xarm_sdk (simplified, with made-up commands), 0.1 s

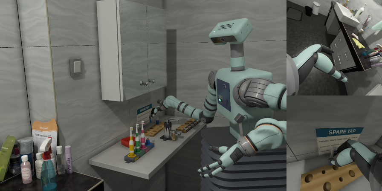R 409 -632 867, 58 18 -80, 30 -95 0, 0, tips 13 31 104, 14 48 105, 6 38 53. L 295 456 1034, 64 -68 -37, -52 -73 45, 81, tips 13 10 103, 18 -89 104, 3 -89 105. Base. Camera 510 1225 1401, -3 -98 -19, -100 3 -3
right.set_servo_cartesian([409.4, -631.7, 867.4, -179.9, -37.2, 17.5])
right.set_gripper_position(0)
right.move_thumb(12.8, 31.3, 103.9)
right.move_index(13.5, 48.3, 105.1)
right.move_middle(5.6, 38.2, 52.6)
left.set_servo_cartesian([294.6, 456.0, 1034.0, 129.1, -54.4, 9.6])
left.set_gripper_position(850)
left.move_thumb(12.7, 10.3, 103.3)
left.move_index(17.8, -89.0, 104.3)
left.move_middle(3.4, -89.5, 105.3)
base.move(0.0, 0.0, 0.0)

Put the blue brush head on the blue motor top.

right.set_servo_cartesian([395.3, -655.4, 888.2, -179.9, -37.2, 8.5])
right.move_thumb(13.9, 41.9, 100.2)
right.move_index(15.4, 37.3, 101.1)
right.move_middle(5.5, 38.2, 52.5)
left.set_servo_cartesian([294.7, 455.8, 1034.0, 129.0, -54.4, 9.7])
base.move(0.0, 0.1, 0.0)
